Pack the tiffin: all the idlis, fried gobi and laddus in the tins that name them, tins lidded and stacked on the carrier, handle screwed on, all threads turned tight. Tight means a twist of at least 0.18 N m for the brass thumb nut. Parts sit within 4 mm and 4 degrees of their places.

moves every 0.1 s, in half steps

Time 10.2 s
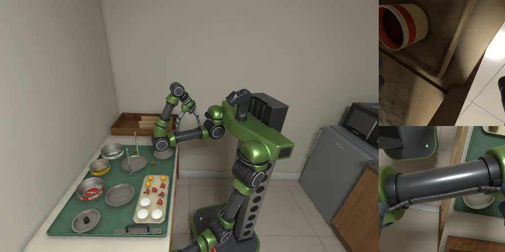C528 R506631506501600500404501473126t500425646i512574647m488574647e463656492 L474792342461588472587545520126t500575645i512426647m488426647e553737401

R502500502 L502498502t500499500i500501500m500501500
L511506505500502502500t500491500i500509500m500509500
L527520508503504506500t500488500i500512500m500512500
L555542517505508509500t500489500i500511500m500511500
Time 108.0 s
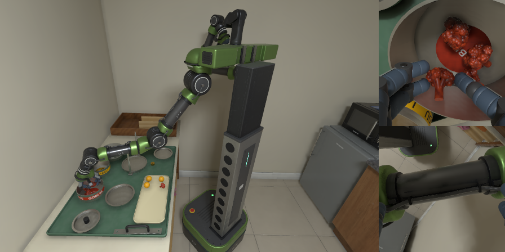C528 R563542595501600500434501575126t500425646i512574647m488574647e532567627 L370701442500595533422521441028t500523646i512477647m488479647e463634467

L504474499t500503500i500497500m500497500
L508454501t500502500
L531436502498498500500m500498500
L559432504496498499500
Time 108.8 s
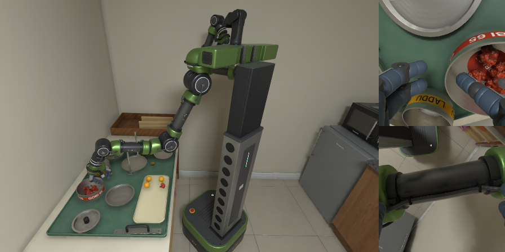C528 R563542595501600500434501575126t500425646i512574647m488574647e532567627 L389690443501596527425519437032t500525646i512475646m488476647e478644473

L661496513489492495500
L661496513489492493500
L661498513489490493500
L661498513489490493500
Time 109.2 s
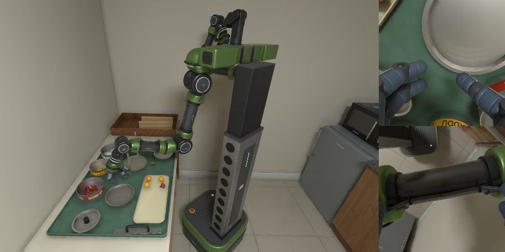C528 R563542595501600500434501575126t500425646i512574647m488574647e532567627 L410689445501597522428516433032t500525646i512475646m488476647e498652480

L661498513489492493500
L661496511489492493500
L659496513489492493500
L659496513489492493500
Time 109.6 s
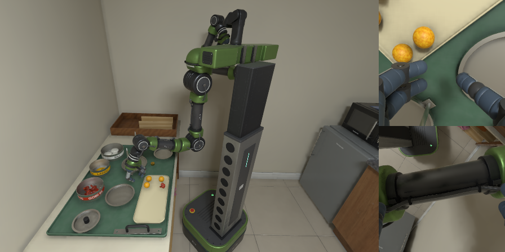C528 R563542595501600500434501575126t500425646i512574647m488574647e531567627 L437689447503599516432514428032t500525646i512475646m488476647e517654490

L659498513487492494500
L659500511487492494500
L651508510489492495500
L637520510491494495500
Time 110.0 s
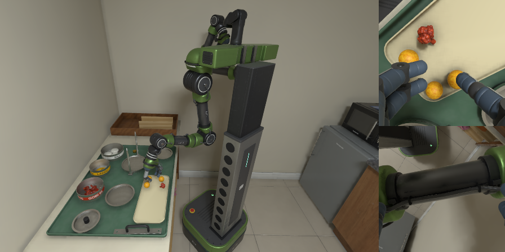C528 R563542595501600500434501575126t500425646i512574647m488574647e531567627 L460690448505599510435511424032t500525646i512475646m488476647e536651503

L598534507
L559542504496498497500
L527536503498498498500
hold
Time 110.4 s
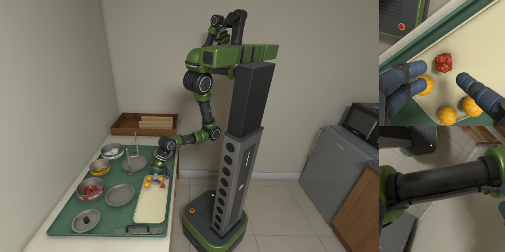C528 R563542595501600499434501575126t500425646i512574647m488574647e531567627 L470695449506599508437510423033t500525646i512475646m488476647e544647512

hold
L502502498
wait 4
L500500498
hold
hold
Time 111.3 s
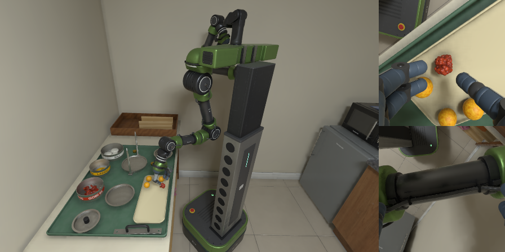C528 R563542595501600499434501575126t500425646i512574647m488574647e532567627 L470696449506599508437510423033t500525646i512475646m488476647e544647512

L498516500t500508500i500493500m500492500
L498532500500502500500
L498548500
L500554500
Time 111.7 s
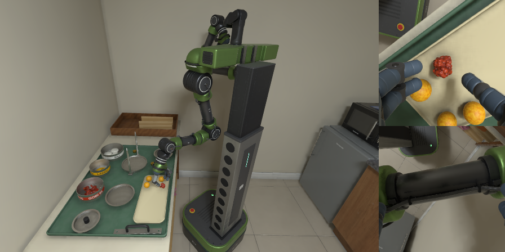C528 R563542595501600499434501575126t500425646i512574647m488574647e532567627 L470698449507599508437510423045t500532646i512470646m488470647e544647512

L500550500
L500542500
L502528500
hold
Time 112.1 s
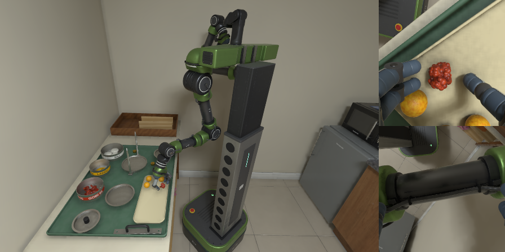C528 R563542595501600499434501575126t500425646i512574647m488574647e532567627 L469706449507599508436510424048t500533646i512468646m488468647e544647512

hold
hold
hold
Lt500495500i500504500m500504500
Li500505500m500505500
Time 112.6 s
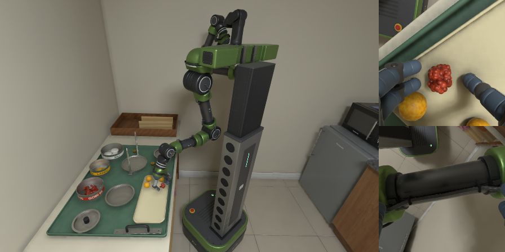C528 R563542595501600499434501575126t500425646i512574647m488574647e532567627 L469707449507599508436510424045t500531646i512469646m488470647e544647512

Lt500494500m500505500
Lt500494500i500505500m500505500
Lt500494500i500505500m500505500
Lt500494500i500505500m500505500
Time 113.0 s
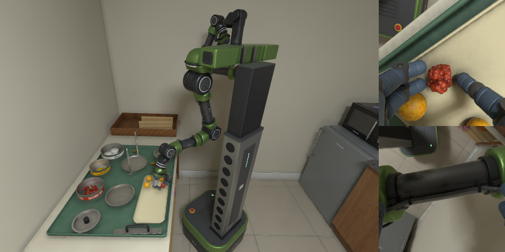C528 R563542595501600499434501575126t500425646i512574647m488574647e532567627 L469707449507599508436510424032t500524646i512475646m488476647e544647512

Lt500494500i500505500m500505500
Lt500494500i500505500m500505500
Lt500494500i500505500m500505500
Lt500494500i500505500m500505500
Lt500498500i500501500m500501500
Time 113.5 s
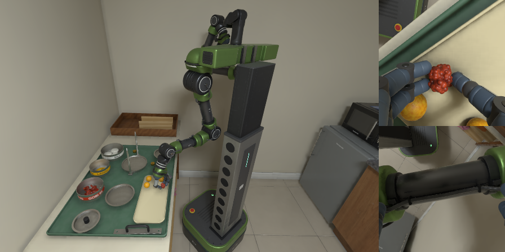C528 R563542595501600499434501575126t500425646i512574647m488574647e531567627 L469707449507599508436510424020t500518646i512480647m488480647e544647512

Lt500496498i500502499m500503499
L502498500
L502480500t500494498i500504499m500505499
L500460498t500495499
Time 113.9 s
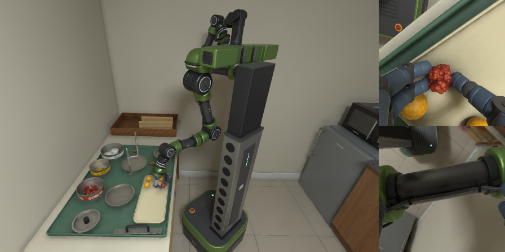C528 R563542595501600499434501575126t500425646i512574647m488574647e531567627 L469706449507599508436510424020t500517646i512480647m488480647e545647512

L492442497
L479436493
L450442487500502500500
L416452479500506502500
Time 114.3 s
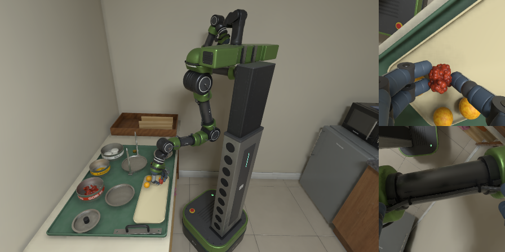C528 R563542595501600499434501575126t500425646i512574647m488574647e531567627 L465697448506600507436510424019t500517646i512481647m488481647e543648510

L385466473498508502500
L365476468498510502500
L352482465498510502500
L346484464499510504500
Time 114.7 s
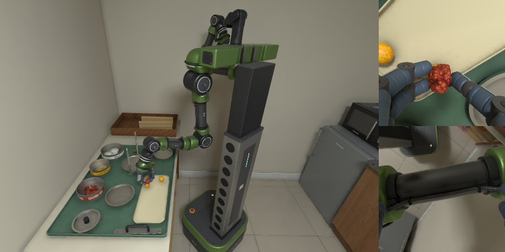C528 R563542595501600499434501575126t500425646i512574647m488574647e532567627 L445694444506600506432509427019t500517646i512481647m488481647e529653497

L346484464497510504500
L346484464497510504500
L346482466497510504500
L346482466497510506500
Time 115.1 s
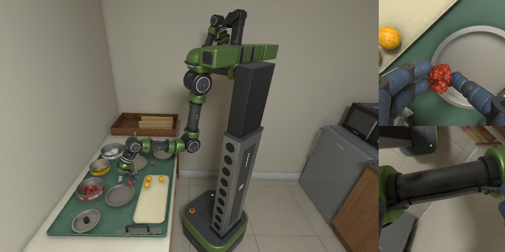C528 R563542595501600499434501575126t500425646i512574647m488574647e532567627 L422692439505600504428507431019t500517646i512481647m488481647e510654486

L346482466497510506500
L346484466497510506500
L346484466497510504500
L348482466497510504500
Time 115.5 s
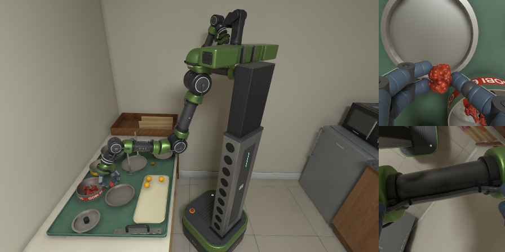C528 R562542595501600500434501575126t500425646i512574647m488574647e532567627 L398690433503600503425504434019t500517646i512481647m488481647e490649478

L352482465497510504500
L361482468497510506500
L385484473497508504500
L413488481497506504500
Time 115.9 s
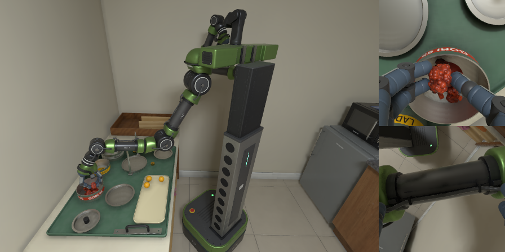C528 R562542595501600500434501575126t500425646i512574647m488574647e532567627 L377688429502600501421502438019t500517646i512481647m488481647e472641471

L448492489
L475494493
hold
hold
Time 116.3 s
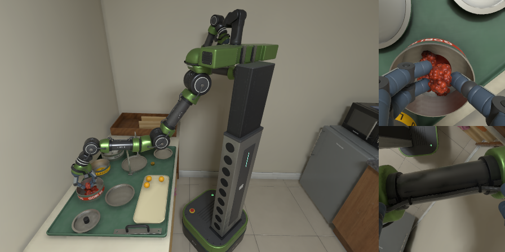C528 R563542595501600500434501575126t500425646i512574647m488574647e532567628 L372687428501600500421501439019t500517646i512481647m488481647e466637470

hold
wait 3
L504496501
hold
hold
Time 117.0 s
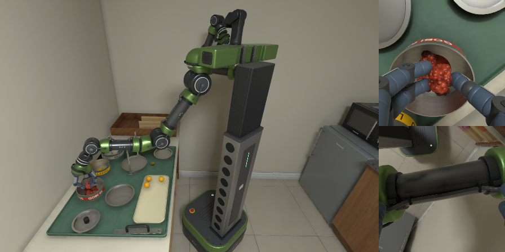C528 R563542595501600500434501575126t500425646i512574647m488574647e532567627 L372687428500600500421500439019t500517646i512481647m488481647e467637470

L504498501
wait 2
L504520501
L504540501500502502500
L504560501
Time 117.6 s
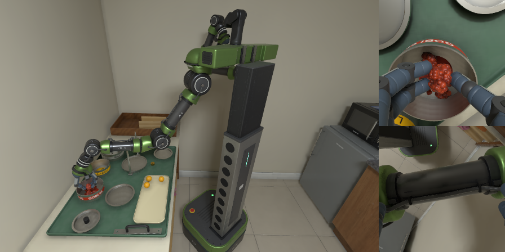C528 R563542595501600500434501575126t500425646i512574647m488574647e532567627 L372690428500600500421500439019t500517646i512481647m488481647e467637470

L502564502
L502560500
L504548499500500500500
L504532499
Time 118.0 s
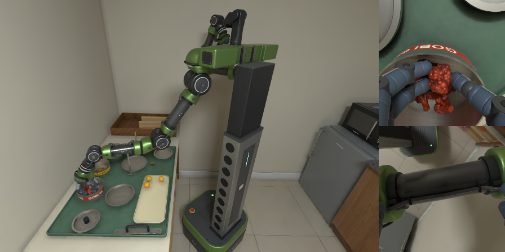C528 R562542595501600500434501575126t500425646i512574647m488574647e532567627 L372700428500600500420500440019t500517646i512481647m488481647e467637470

hold
hold
hold
hold
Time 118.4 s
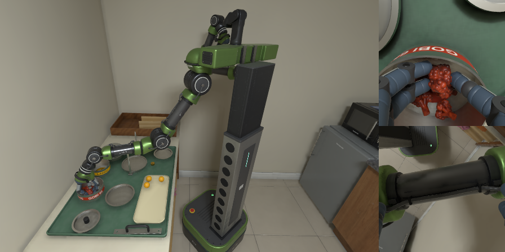C528 R563542595501600500434501575126t500425646i512574647m488574647e532567627 L372701428500600500420500440019t500517646i512481647m488481647e467637470

hold
hold
hold
hold
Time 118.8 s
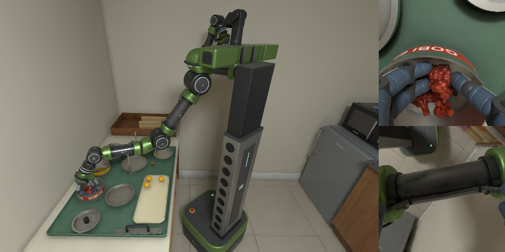C528 R563542595501600500434501575126t500425646i512574647m488574647e532567627 L372701428500600501420500440019t500517646i512481647m488481647e467637470

hold
hold
hold
hold
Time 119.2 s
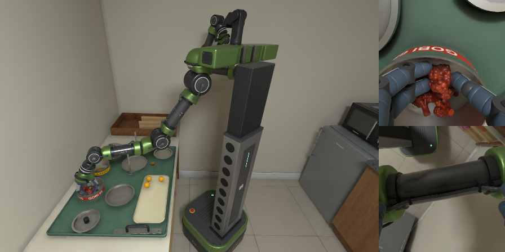C528 R563542595501600500434501575126t500425646i512574647m488574647e532567627 L372701428500600501420500440019t500517646i512481647m488481647e467637470

hold
Lt500497499i500503500m500503499
Lt500499500i500501500m500501500
Lt500501500i500499500m500499500
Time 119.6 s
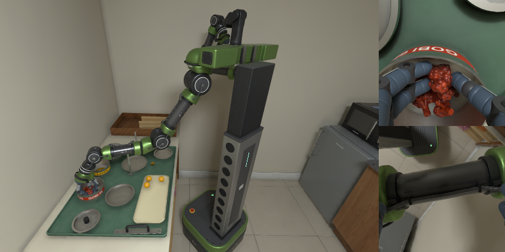C528 R563542595501600500434501575126t500425646i512574647m488574647e532567627 L372701428500600501420500440020t500518646i512481647m488481647e467637470

L502496502t500502500i500498500m500498500
L504480501t500503500i500496500m500496500
L506458503t500504499i500495499m500495500
L524438511t500506499m500495500
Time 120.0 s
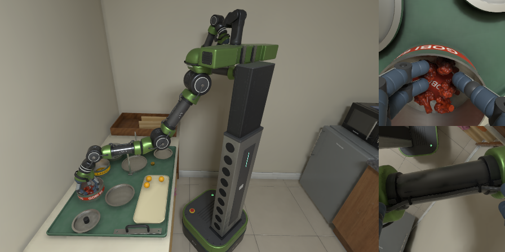C528 R562542595501600500434501575126t500425646i512574647m488574647e532567627 L373698428500600500420500439027t500522646i512477647m488477647e467638470

L545430520500498500500i500499500m500498500
L579444536500496500500t500502500
L607464548500494500500m500501500
L625482558500492500500
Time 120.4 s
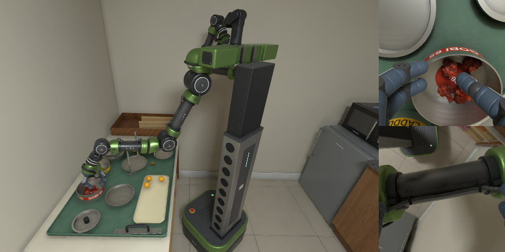C528 R563542595501600500434501575126t500425646i512574647m488574647e532567627 L384690433500600500422500438032t500525646i512476647m488476647e476643474

L633492561500492500500
L636496565500492500500
L638498564500492498500
L638498564500492498500
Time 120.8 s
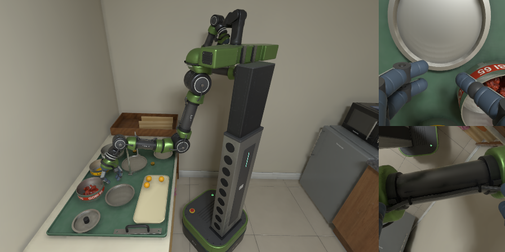C528 R563542595501600500434501575126t500425646i512574647m488574647e532567627 L404690443499600500424499435031t500525646i512476647m488476647e495651482

L638498564500492498500
L638496564502492500500
L637496562500492500500
L638496564502492500500
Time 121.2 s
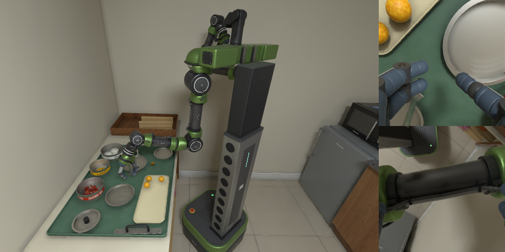C528 R563542595501600500434501575126t500425646i512574647m488574647e531567627 L424689453499600500427499432031t500525646i512476647m488477647e515654489

L635500563500492498500
L627510558
L612522552500494498500
L579534536
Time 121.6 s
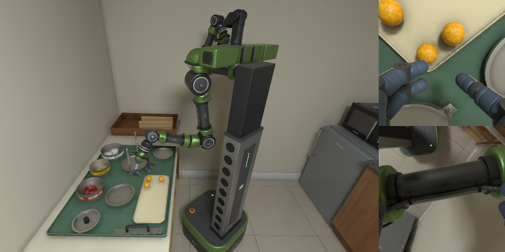C528 R563542595501600500434501575126t500425646i512574647m488574647e531567627 L443691461500600499430499429031t500525646i512476647m488477647e535652495

L547540522
L521534507
hold
L504510499
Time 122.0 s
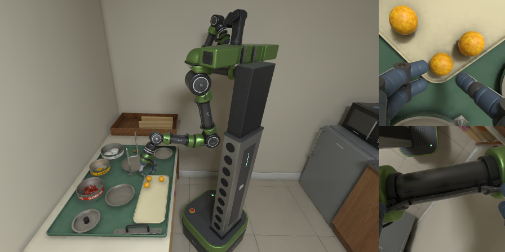C528 R563542595501600499434501575126t500425646i512574647m488574647e532567627 L447696463500600499430500429031t500524646i512476647m488477647e542650496

hold
hold
hold
L500512500t500508500i500492500m500492500
L500528500502502502500t500509500
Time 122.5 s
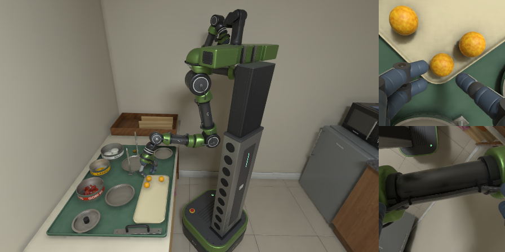C528 R563542595501600499434501575126t500425646i512574647m488574647e531567627 L447696463500600500430500428033t500526646i512475647m488476647e542650496

L498542500
L500548498m500496500
L500546498
L502538500
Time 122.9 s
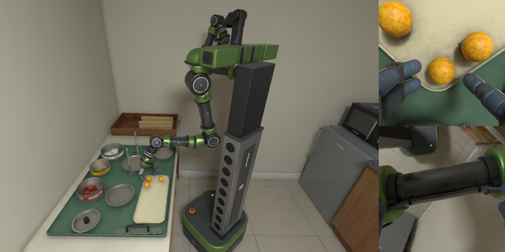C528 R563542595501600499434501575126t500425646i512574647m488574647e532567627 L446703463500600501430500429048t500533646i512469647m488468647e543650496

L502524500
hold
hold
hold
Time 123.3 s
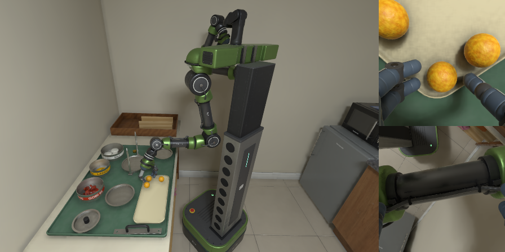C528 R563542595501600500434501575126t500425646i512574647m488574647e531567627 L446706463500600500429500429048t500533646i512468647m488468647e543650496

hold
hold
L502500498
Lt500494500i500506500m500506500
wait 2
Lt500494500i500506500m500506500
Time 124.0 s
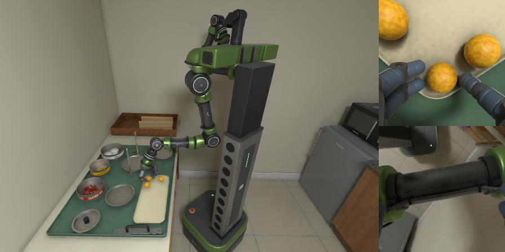C528 R563542595501600500434501575126t500425646i512574647m488574647e531567627 L446706463500600500429500429038t500528646i512474647m488473647e543650496

Lt500494500i500506500m500506500
Lt500494500i500506500m500506500
Lt500497500i500506500m500506500
Lt500496499i500502499m500502499
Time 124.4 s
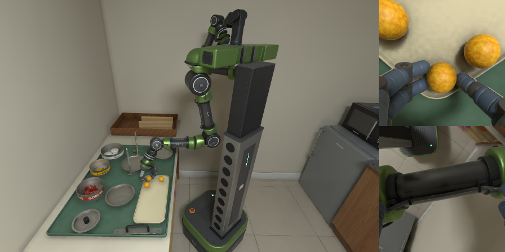C528 R563542595501600499434501575126t500425646i512574647m488574647e531567627 L446706463500600500429500429029t500524646i512478647m488478647e543650496

Lt500496498i500502498
hold
L502488500i500503499m500503499
L500470500
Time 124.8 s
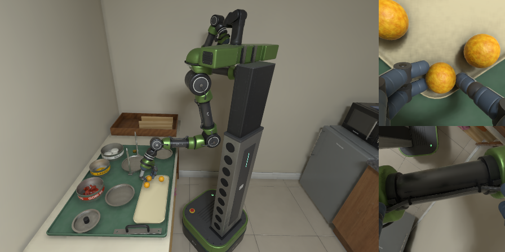C528 R563542595501600500434501575126t500425646i512574647m488574647e531567627 L446706463500600500429500429029t500523645i512478646m488477647e543650496

L494450497
L483438494500498500500
L458440487
L422450478500494500500
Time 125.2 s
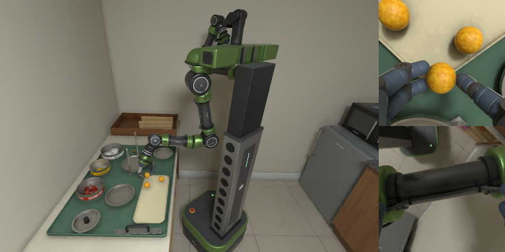C528 R563542595501600499434501575126t500425646i512574647m488574647e531567627 L443697462499600500430500429029t500523645i512478647m488477647e540651495

L391464468500492500500
L366474461500490500500
L353478459500490500500
L346480462500490500500
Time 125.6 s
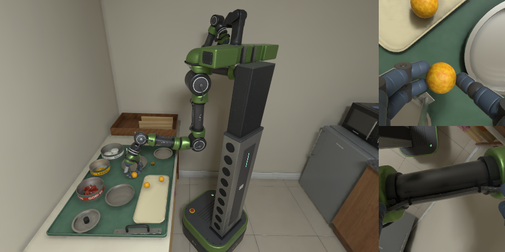C528 R563542595501600499434501575126t500425646i512574647m488574647e532567627 L423694457500600501434500425029t500523645i512478647m488477647e521654491

L345480474500490500500
L346480492500490500500
L347480518500490500500
L352480544498490500500
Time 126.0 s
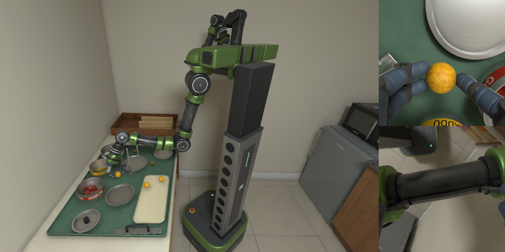C528 R563542595501600500434501575126t500425646i512574647m488574647e532567627 L400691456501600501438501422029t500524645i512478647m488477647e497652486

L359480565498490500500
L365480580498490502500
L370480588500490502500
L377480589500490502500
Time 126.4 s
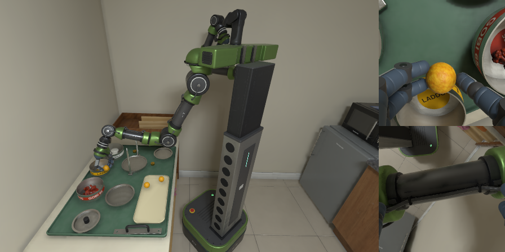C528 R562542595501600500434501575126t500425646i512574647m488574647e532567627 L379689468501600500442500419029t500524645i512478647m488477647e477645487

L393482579500490502500
L416486564
L443490544
L471492526
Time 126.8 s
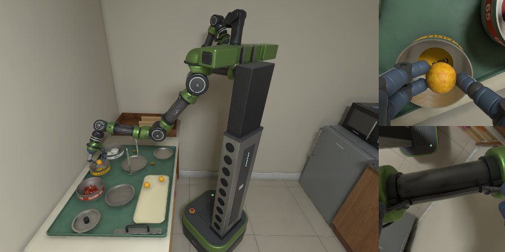C528 R562542595501600500434501575126t500425646i512574647m488574647e532567627 L365687477500600500445500417029t500524645i512478647m488477647e463637490

L489494511500498500500
hold
hold
hold
hold
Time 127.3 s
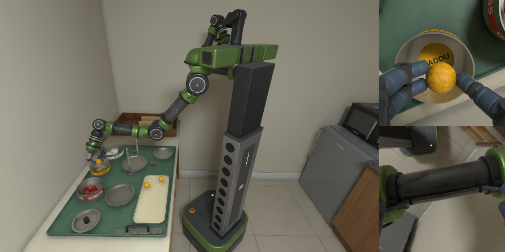C528 R563542595501600500434501575126t500425646i512574647m488574647e532567627 L365687478501600500445500416029t500524645i512478647m488477647e461635491

L502514502500500502500
L502530502
L504550503500502502500
L504560501
